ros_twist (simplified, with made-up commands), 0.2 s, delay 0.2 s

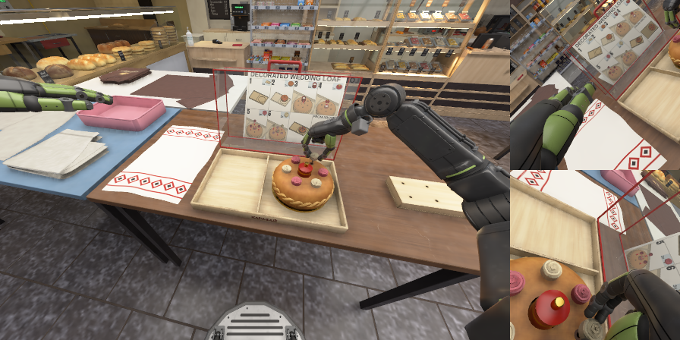R 528 -192 130, -1 0 -100, 58 81 0, 23, tips 15 28 124, 23 65 125, 6 67 125, -10 41 60, -21 40 55. L 359 340 303, 16 -9 -98, -86 48 -18, 29, tips 55 -104 74, 27 -144 96, 4 -153 102, -18 -145 97, -40 -125 83. Base. Camera 103 1 478, 71 0 -70, 0 -100 0

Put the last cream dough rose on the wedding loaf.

right_twist: {linear: {x: 0.001, y: -0.003, z: -0.024}, angular: {x: 0.00, y: 0.00, z: 0.00}}
right_gripper: {position: 0.008}
right_thumb: {thumb_x: 0.000, thumb_y: 0.000, thumb_z: 0.000}
right_index: {index_x: 0.000, index_y: 0.000, index_z: 0.000}
right_middle: {middle_x: 0.000, middle_y: 0.000, middle_z: 0.000}
right_ring: {ring_x: 0.000, ring_y: 0.000, ring_z: 0.000}
right_little: {little_x: 0.000, little_y: 0.000, little_z: 0.000}
left_twist: {linear: {x: 0.000, y: 0.000, z: 0.000}, angular: {x: 0.00, y: 0.00, z: 0.00}}
left_gripper: {position: 0.029}
left_thumb: {thumb_x: 0.000, thumb_y: 0.000, thumb_z: 0.000}
left_index: {index_x: 0.000, index_y: 0.000, index_z: 0.000}
left_middle: {middle_x: 0.000, middle_y: 0.000, middle_z: 0.000}
left_ring: {ring_x: 0.000, ring_y: 0.000, ring_z: 0.000}
left_little: {little_x: 0.000, little_y: 0.000, little_z: 0.000}
cmd_vel: {linear: {x: 0.000, y: 0.000}, angular: {z: 0.00}}
